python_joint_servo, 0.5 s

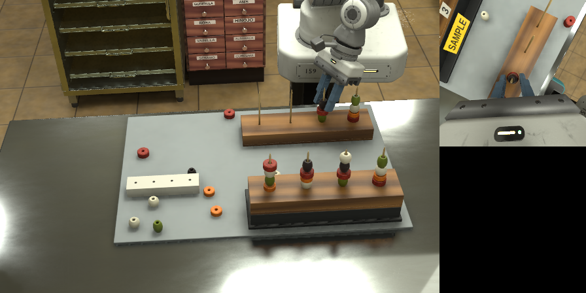R joints -8 9 143 -49 26 -74, 414 -26 996, 22 -30 -93, -81 -59 0, 29. Torso joints 554. Camera 1651 -162 1930, -75 -7 -65, -6 100 -4
arm.servo_j([-0.135, 0.161, 2.492, -0.862, 0.445, -1.283])
arm.gripper.move(0.029)
torso.move(0.554)

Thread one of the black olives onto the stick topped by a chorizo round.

arm.servo_j([-0.116, 0.057, 2.442, -0.668, 0.550, -1.522])
